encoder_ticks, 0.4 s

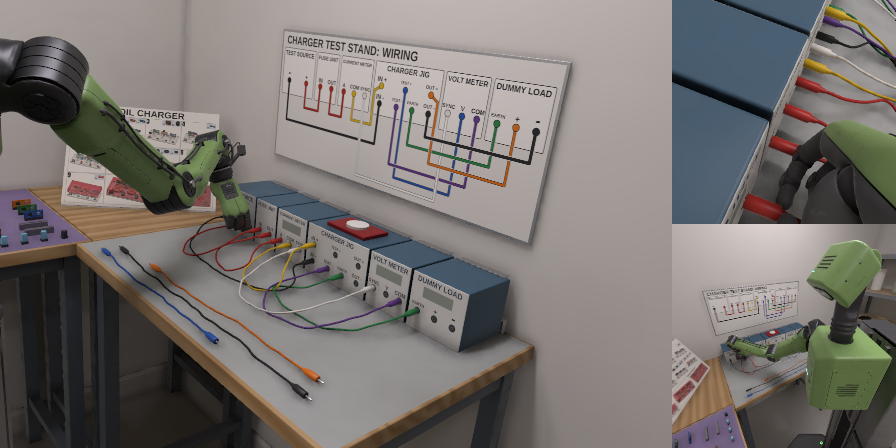R joints 39 27 62 -107 138, 561 -466 34, 42 -4 -91, -80 -48 -35, 0, tips 15 36 106, 22 54 110, 6 45 63, -11 43 56. Torso joints 729. Base. Camera -891 -446 536, 93 -18 -31, -15 -98 11
2490,2354,2757,834,3617,0,15,36,106,22,54,110,6,45,63,-11,43,56,729,0,0,2048

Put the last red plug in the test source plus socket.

2493,2353,2750,840,3616,7,18,31,107,18,63,107,6,44,71,-9,40,66,729,0,0,2048
